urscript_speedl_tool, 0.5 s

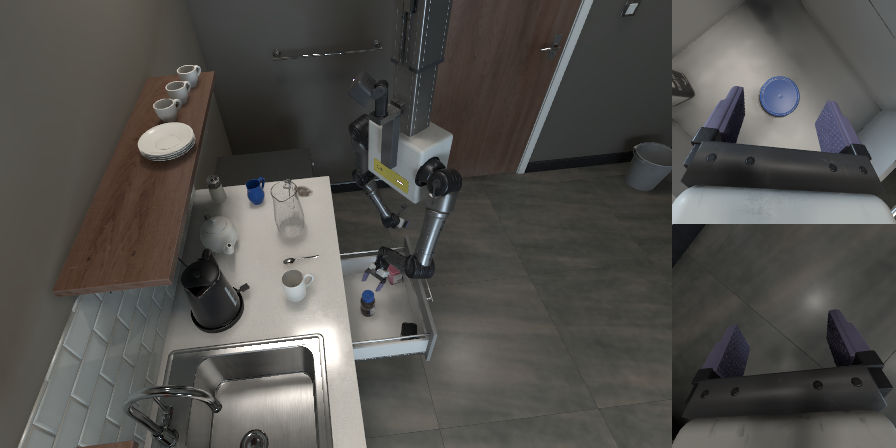R 305 1773 1607, 44 67 60, 80 0 -60, 89. L 99 1696 1108, -46 74 -49, -73 0 69, 82. Base. Camera 2120, -4 74 67, 100 5 0

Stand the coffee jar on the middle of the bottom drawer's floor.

speedl(in_tool([0.000, 0.000, 0.000, 0.00, 0.00, 0.00]), a=5) # right
rq_move(13) # right
speedl(in_tool([0.063, -0.003, -0.135, 0.00, 0.00, 0.00]), a=5) # left
rq_move(34) # left
set_base([0.000, 0.000, 0.000])
